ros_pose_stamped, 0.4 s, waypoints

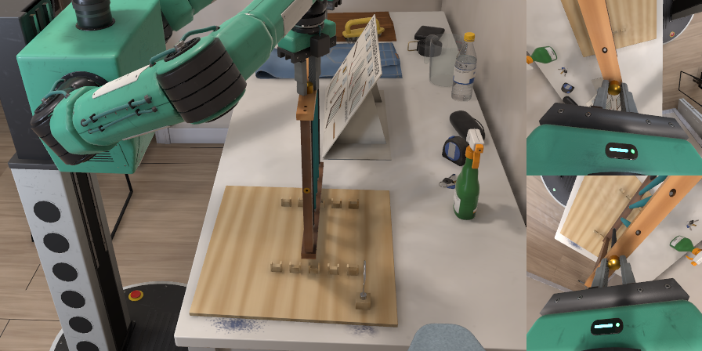R 499 -83 1178, 1 1 -100, 68 74 1, 22. L 498 171 1177, 0 -1 -100, -92 40 -1, 22. Base. Camera 580 -1228 1757, -13 81 -57, 99 12 -5
right_pose: {position: {x: 0.4987, y: -0.0826, z: 1.1776}, orientation: {x: 0.362, y: 0.932, z: 0.005, w: 0.001}}
right_gripper: {position: 0.0218}
left_pose: {position: {x: 0.4981, y: 0.1714, z: 1.1769}, orientation: {x: 0.547, y: -0.837, z: 0.004, w: 0.000}}
left_gripper: {position: 0.0222}
base: {forward: 0.0000, left: 0.0000, turn_left: 0.000}

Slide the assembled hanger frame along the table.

right_pose: {position: {x: 0.3980, y: -0.0855, z: 1.1744}, orientation: {x: 0.360, y: 0.933, z: 0.003, w: -0.002}}
right_gripper: {position: 0.0000}
left_pose: {position: {x: 0.3978, y: 0.1726, z: 1.1733}, orientation: {x: 0.546, y: -0.838, z: 0.001, w: 0.002}}
left_gripper: {position: 0.0000}
base: {forward: 0.0005, left: 0.0000, turn_left: 0.000}
